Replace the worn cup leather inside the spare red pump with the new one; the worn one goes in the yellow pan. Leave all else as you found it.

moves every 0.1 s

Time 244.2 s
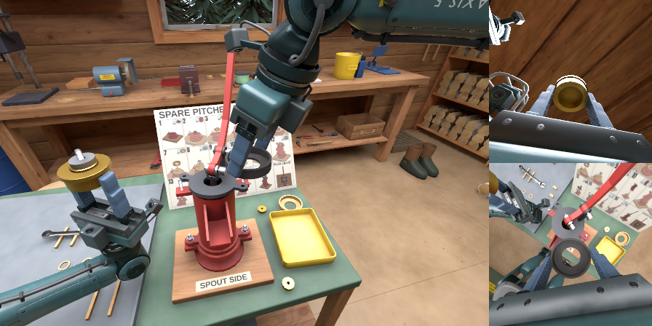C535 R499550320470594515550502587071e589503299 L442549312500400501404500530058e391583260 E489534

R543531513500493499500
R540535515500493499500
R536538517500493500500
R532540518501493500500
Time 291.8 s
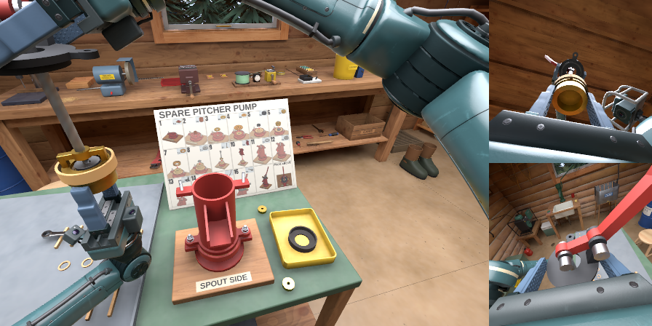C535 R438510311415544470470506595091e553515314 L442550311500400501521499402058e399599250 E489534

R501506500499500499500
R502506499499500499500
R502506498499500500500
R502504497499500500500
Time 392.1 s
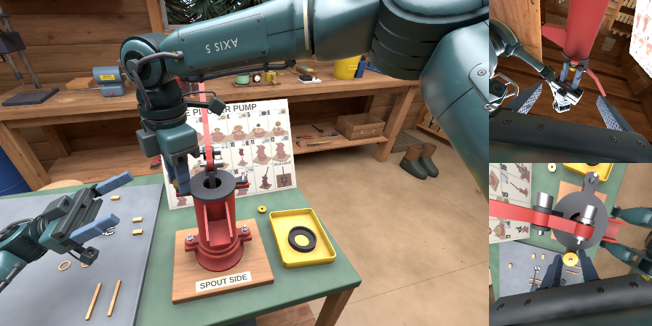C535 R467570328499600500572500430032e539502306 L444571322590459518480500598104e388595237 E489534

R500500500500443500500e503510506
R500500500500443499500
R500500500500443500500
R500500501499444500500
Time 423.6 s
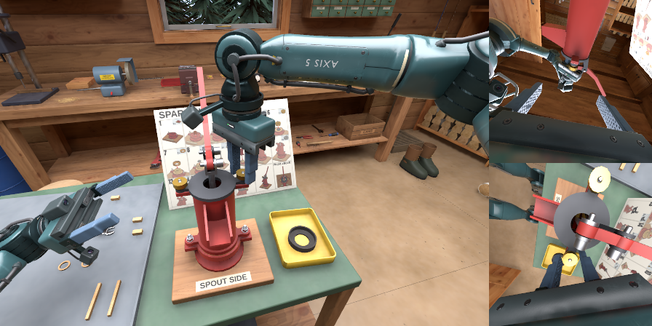C535 R496569334500600500423500564032e569517314 L444570322590459518480500598104e388595237 E489534

R500501500499443500500
R500500500500444500500
R500500500500444500500
R500500500500444499500
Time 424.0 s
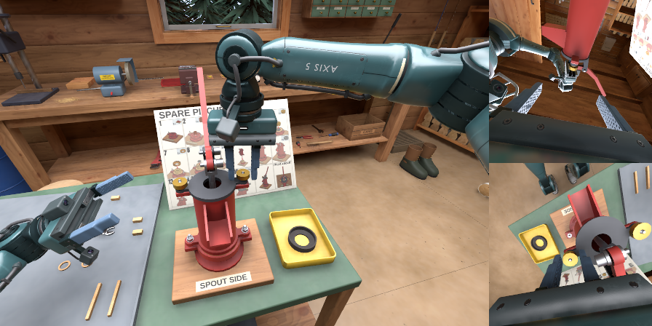C535 R497570334500600500400500497032e569521315 L444570322590459518480500598104e388595238 E489534

R500500500499443499500
R500500500499448500500e500503501
R500500501500469500500
hold
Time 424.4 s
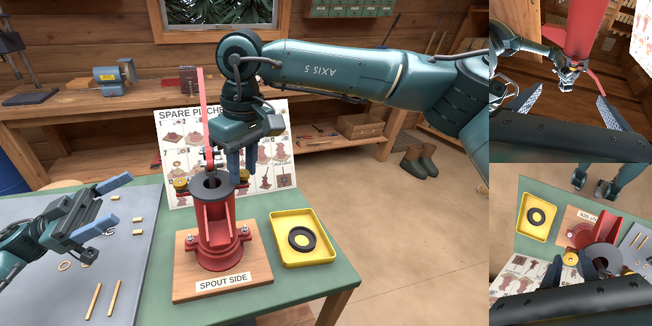C535 R497570335500600500432500427032e569523316 L444571322590459518480500598104e388595238 E489534

hold
R500500500500500500489
hold
hold
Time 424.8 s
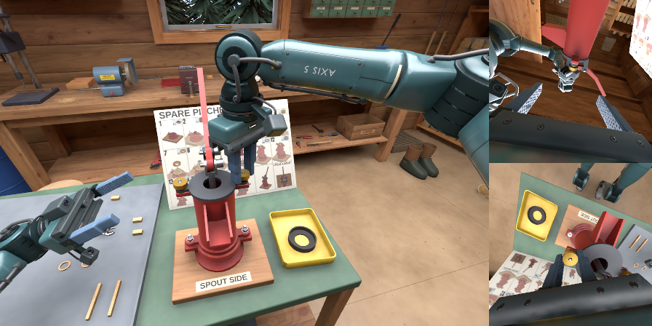C535 R497570335500600500433500426026e569523316 L444571322590459518480500598104e388595238 E489534

R500500500
hold
R500500500500515500495
R500500500500537500500
R500500500500552500500
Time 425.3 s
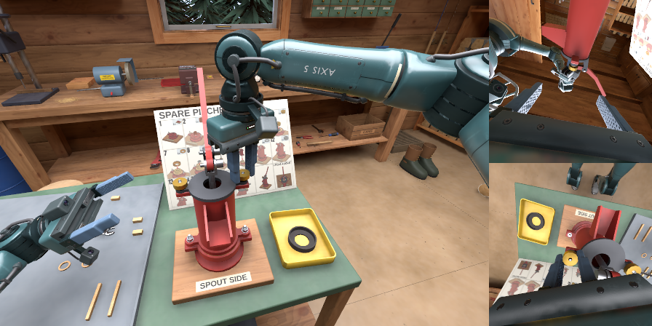C535 R497570335500600500417500445026e569522315 L444571322590459518480500598104e388595238 E489534

R500500500501556500500
R500500500501556500500
R500500500501556500500e501491497
R499500499501557501500
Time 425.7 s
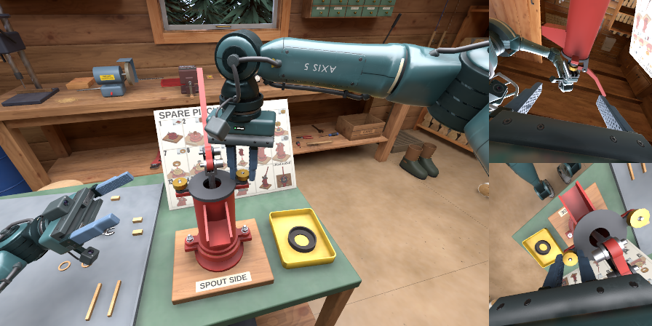C535 R497570335500600500403500524026e569519315 L444571322590459518480500598104e388595237 E489534

R499500499501557501500
R499500500500557501500e498491497
R499500500500557500500
R499500500501556500500
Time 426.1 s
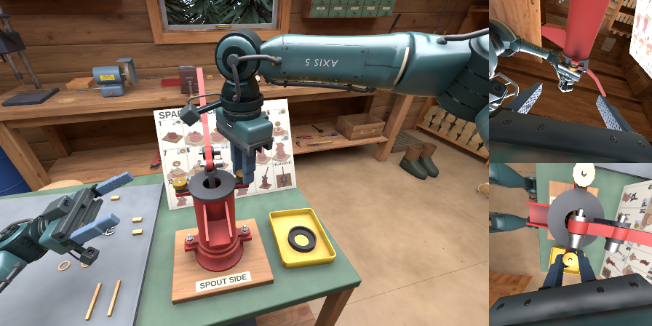C535 R497570335500600500453500588026e569515313 L444571322590459518480500598104e388595238 E489534

R498500500501556500500
R498500500501557501500e499489496
R498500500501557501500
R498500500501557500500
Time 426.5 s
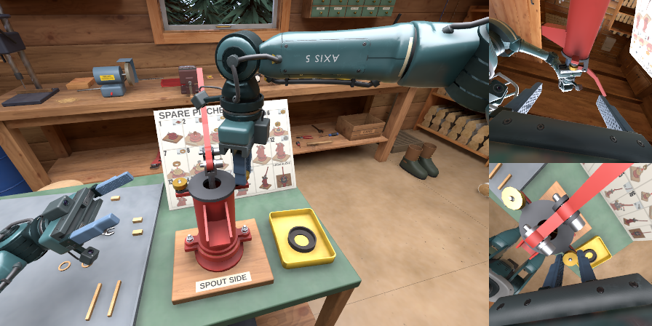C535 R497570334500600499535501594026e568512312 L444571322590459518480500598104e388595238 E489534

R498500501501556500500e497489495
R498500501501556500500
R499500501501557500500
R499500501501557500500e496486493
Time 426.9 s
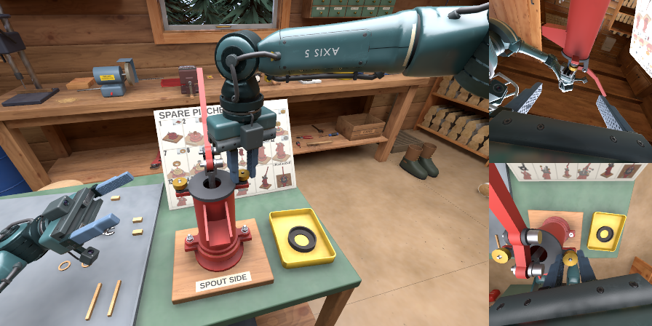C535 R497570334500600499588500547026e567507310 L444571322590459518480500598104e388595238 E489534

R499500501501556500500
R499501501501557500500
R499501501501557499500
R499501501501556499500
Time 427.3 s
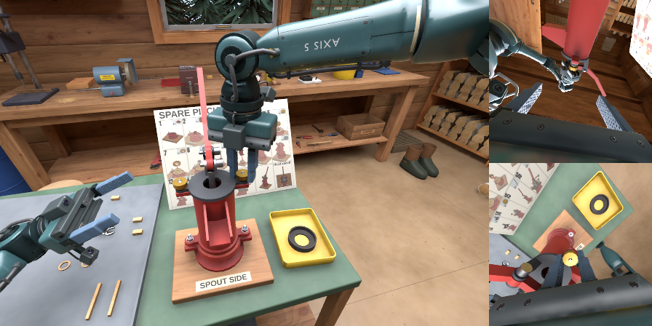C535 R497570335500600500590500456026e566502307 L444570322590459518480500598104e388595238 E489534

R499501501501556500500e492485491
R499501500500557500500
R500501500500557500500
R500501500500542500500
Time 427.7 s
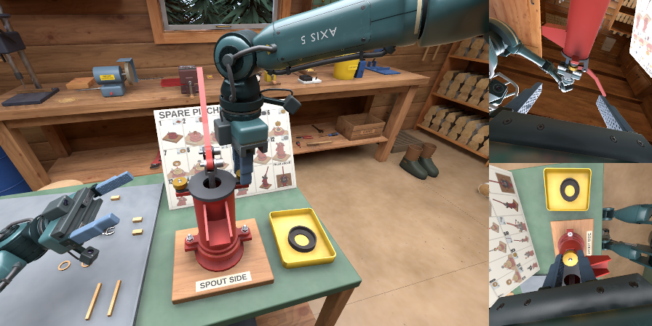C535 R497570335500600500528500404026e563496303 L444570322590459518480500598104e388595238 E489534

R500501500500520500500
hold
hold
R500501500500499500510
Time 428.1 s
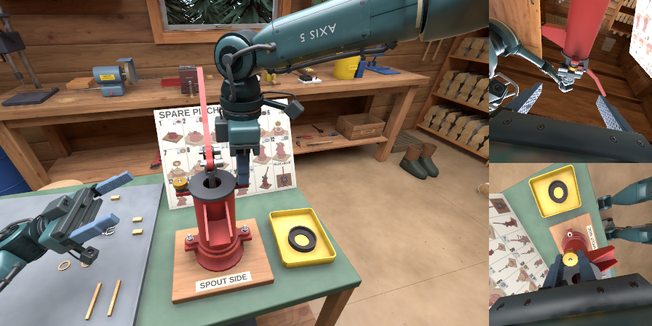C535 R497570335500600500511500401026e562494302 L444570322590459518480500598104e388595238 E489534

R500501500500499500506
R500500500
hold
R500499500500495500500
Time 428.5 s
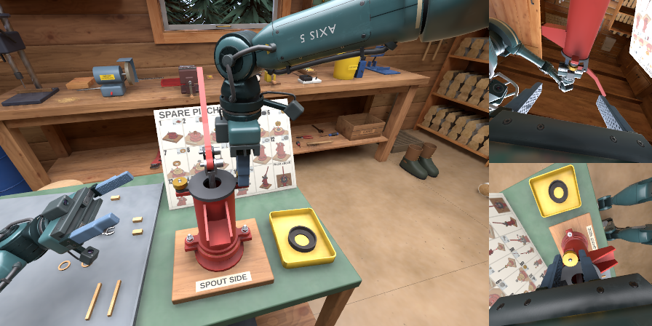C535 R497570335500600500511500401032e562495302 L444570322590459518480500598104e388595238 E489534

R500500500500475500500
R500500500500454500500
R500500500500445500500
R500500500500444500500
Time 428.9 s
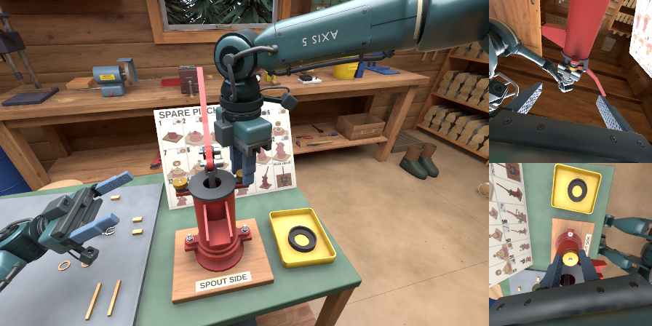C535 R497570334500600500562500422032e564499305 L444570322590459518480500598104e388595237 E489534

R500500500500443500500e505511507
R500500501500443500500
R500500501500443500500
R500500500500444500500
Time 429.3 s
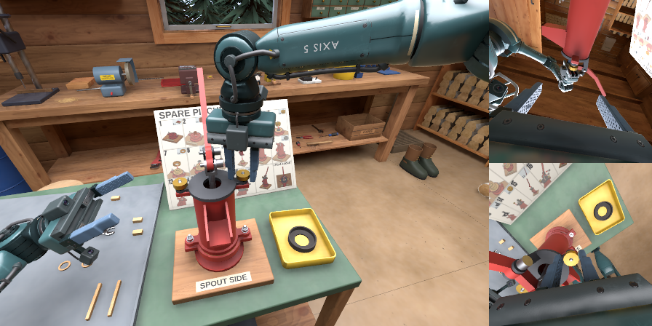C535 R496570335500600500599500483032e567504308 L444571322590459518480500598104e388595238 E489534

R501500500499444500500
R500500500499443500500e502510505
R500500501500443500500
R500500500500443500500
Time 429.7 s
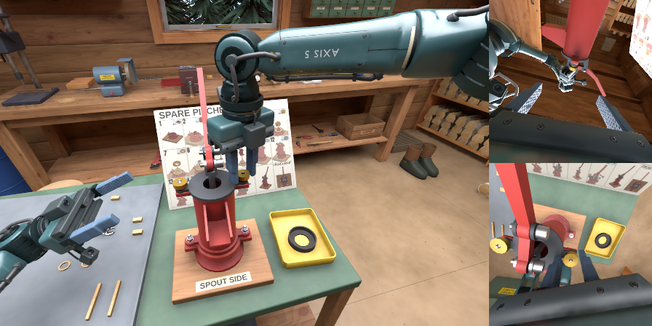C535 R497570335500600500572500570032e568509311 L444571322590459518480500598104e388595237 E489534

R500500500500444500500
R500500500500444500500
R500500500499443500500e501508503
R500500500499443499500
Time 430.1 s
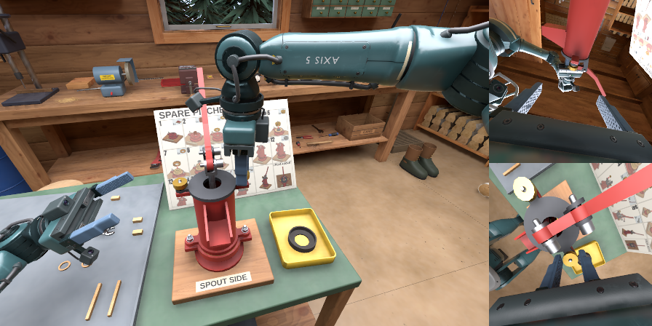C535 R497570335500600500496500600032e569514313 L444571322590459518480500598104e388595238 E489534

R500500500500443500500
R500500500500443500500
R500500500499444500500
R500500500499444500500e500506502
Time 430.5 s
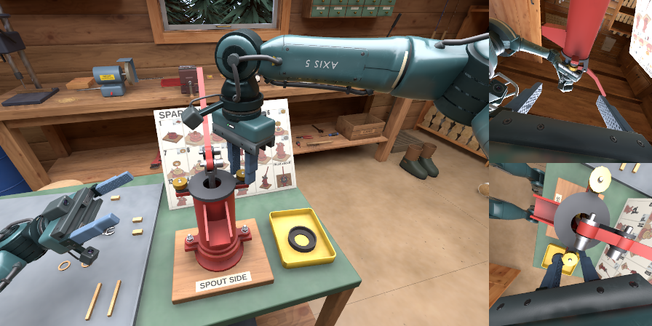C535 R497570335500600500423500564032e569518314 L444570322590459518480500598104e388595238 E489534

R500500500500443500500
R500500500500443500500
R500500500499443499500
R500500501499444499500
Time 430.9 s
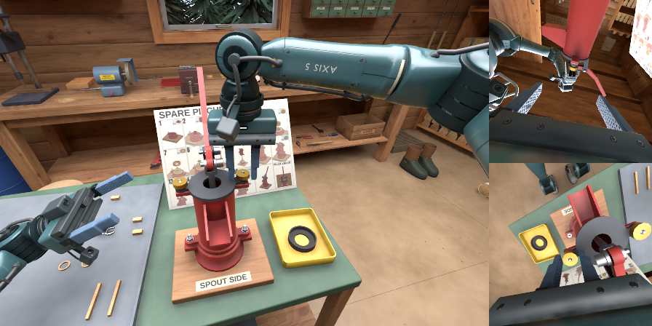C535 R497569335500600500401500486032e569521315 L444570322590459518480500598104e388595238 E489534

R500500500500444500500e499505502
R500500500500449500500
R500500500500469500500
R500501500500489500500
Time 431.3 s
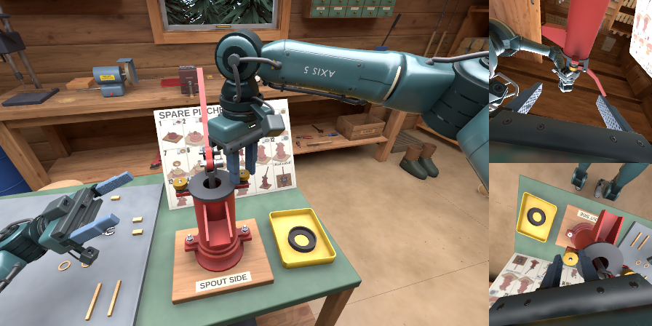C535 R496570335500600500430500429032e569524316 L444570322590459518480500598104e388595238 E489534

hold
hold
R500499500500500500489
hold
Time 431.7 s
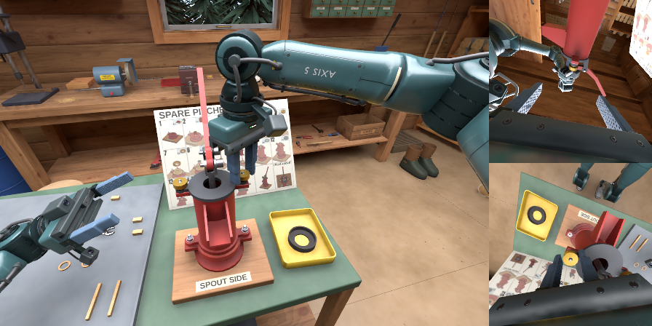C535 R497570335500600500433500426027e569524316 L444571322590459518480500598104e388595238 E489534

hold
R500500500
R500500500500506500500
R500500500500526500500
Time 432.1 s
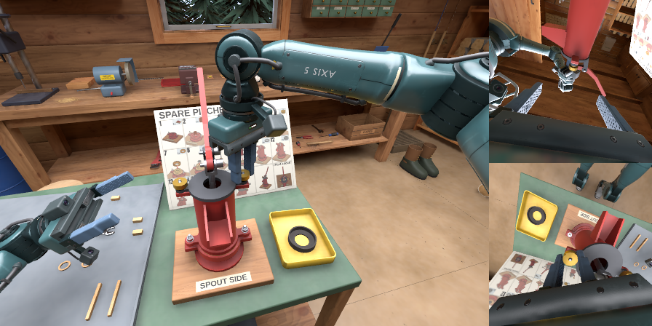C535 R497570335500600500431500428025e569524316 L444571322590459518480500598104e388595238 E489534

R500500500500546500500e500492498
R500500500500555500500
R500500500501556500500
R500500500501556500500
